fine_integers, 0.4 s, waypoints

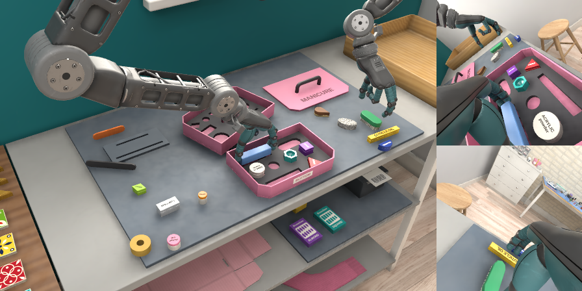R -16 -323 841, 0 -1 -100, -100 3 0, 81, tips 15 -1 125, 24 94 125, 6 94 126, -10 40 66. L 20 55 807, 1 1 -100, -1 100 1, 88, tips 14 4 125, 24 -99 125, 7 -99 125, -10 -43 56. Base. Camera -685 594 1560, 66 -40 -64, -52 -86 0
-1626,-32260,84085,21805,-22549,52,8081,1498,-136,12469,2401,9442,12546,618,9447,12556,-979,4002,6567,2028,5533,80679,-162,31269,131,8757,1439,376,12457,2390,-9870,12523,692,-9892,12548,-1000,-4294,5583,0,0,0

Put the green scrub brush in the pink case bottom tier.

-1695,-32273,82277,21853,-22503,44,8083,1503,-125,12472,2399,9462,12543,614,9467,12556,-983,4039,6520,1982,5439,80683,-244,31315,-231,7278,1571,-1020,12594,2376,-9261,12652,671,-9148,12523,-997,-4253,5581,8,6,-2
